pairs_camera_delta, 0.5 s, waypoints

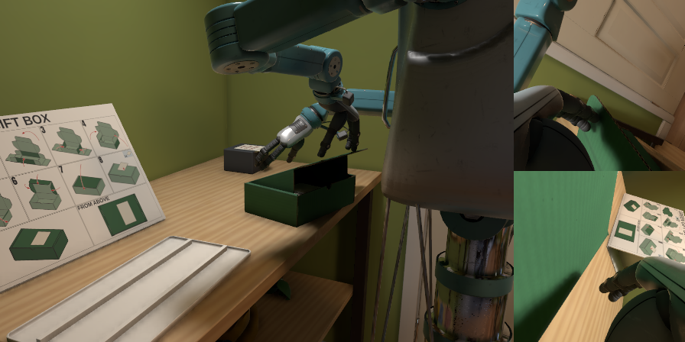R 52 -24 1282, -43 70 57, -69 15 -71, 96, tips 15 -12 123, 22 107 124, 4 107 125. L 188 -51 1098, -14 92 36, -72 16 -68, 96, tips 15 12 123, 21 -105 124, 4 -106 125. Base. Camera 1181, 0 -97 -24

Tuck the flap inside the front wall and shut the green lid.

R: position x=+17 y=+18 z=-12 rotation rx=+6.4 ry=-1.8 rz=+7.3 thumb thumb_x=+0 thumb_y=+1 thumb_z=+0 index index_x=+0 index_y=+0 index_z=+0 middle middle_x=+0 middle_y=+0 middle_z=+1 | L: position x=+13 y=+54 z=+1 rotation rx=-1.8 ry=+0.7 rz=-2.2 thumb thumb_x=+0 thumb_y=+0 thumb_z=+0 index index_x=+1 index_y=+0 index_z=+0 middle middle_x=+0 middle_y=+0 middle_z=+0
